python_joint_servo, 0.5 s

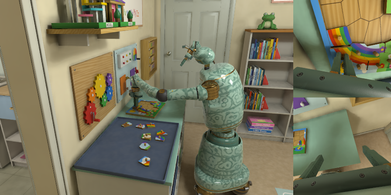R joints 100 96 -23 131 157 -132 88, 391 -397 298, 56 0 -83, 1 -100 0, 110. L joints 99 10 -61 52 111 -132 -34, 697 125 50, 1 2 -100, -88 48 0, 9. Torso joints 129. Base. Camera 214 1615 686, 24 -91 -34, -97 -25 -1
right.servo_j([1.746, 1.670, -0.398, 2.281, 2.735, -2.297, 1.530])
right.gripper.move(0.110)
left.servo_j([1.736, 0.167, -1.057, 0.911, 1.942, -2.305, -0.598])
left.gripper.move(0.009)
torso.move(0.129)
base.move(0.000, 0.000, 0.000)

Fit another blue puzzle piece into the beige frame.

left.servo_j([1.715, 0.163, -1.054, 0.904, 1.904, -2.272, -0.626])
left.gripper.move(0.000)
